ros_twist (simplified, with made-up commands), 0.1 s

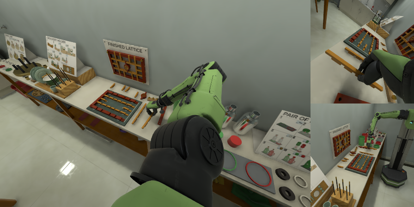R 324 -528 70, 0 0 -100, 100 -2 0, 7, tips 16 35 124, 23 58 125, 6 57 125, -10 37 62. Base. Head -65 48. Camera 84 -72 756, 28 -61 -74, -91 -42 0

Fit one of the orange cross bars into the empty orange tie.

twist: {linear: {x: -0.014, y: 0.000, z: 0.008}, angular: {x: 0.00, y: -0.03, z: 0.00}}
gripper: {position: 0.000}
thumb: {thumb_x: 0.000, thumb_y: 0.000, thumb_z: 0.000}
index: {index_x: 0.000, index_y: 0.000, index_z: 0.000}
middle: {middle_x: 0.000, middle_y: 0.000, middle_z: 0.000}
ring: {ring_x: 0.000, ring_y: 0.000, ring_z: 0.000}
cmd_vel: {linear: {x: 0.033, y: 0.000}, angular: {z: 0.00}}
head: {pan: 0.00, tilt: 0.00}
